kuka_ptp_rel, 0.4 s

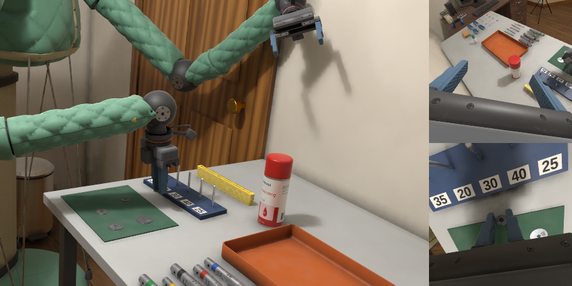R joints 9 45 -20 115 47 -96 164, 620 -358 47, 7 8 -99, 75 -67 0, 19. L joints 48 2 -23 89 61 -82 122, 899 -124 419, 23 -83 -51, -92 -1 -39, 110. Torso joints 811. Camera 963 -1548 570, -17 94 -30, 97 21 11

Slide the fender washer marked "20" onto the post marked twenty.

R: PTP_REL {A1 3.52, A2 -3.50, A3 -0.92, A4 4.20, A5 0.26, A6 -1.95, A7 4.49}
R: GRIP(15.3)
L: PTP_REL {A1 0.08, A2 -0.03, A3 0.00, A4 -0.07, A5 0.01, A6 -0.03, A7 0.01}
SET_torso({t1 -0.9})
